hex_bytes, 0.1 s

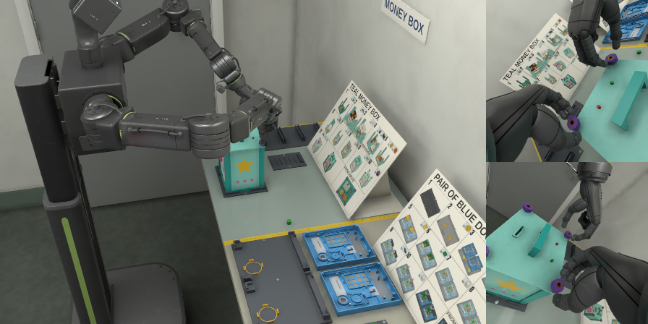R 48 891 1393, 0 100 -2, 6 2 100, 28, tips 12 19 105, 20 60 105, 5 59 106, -8 33 54, -18 33 49. L 13 892 1528, -2 100 0, -98 -2 18, 28, tips 13 -19 104, 20 -59 105, 5 -60 105, -9 -33 54, -18 -33 49. Base. Camera 1092, -1 58 82, 100 2 0

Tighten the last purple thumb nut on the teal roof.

8068048347F48046D0A757FF80E8008008008008007F380080080780F8008008008067FB83380680C6CFA6480080080080080080080080D8008027F380D800800800800800800
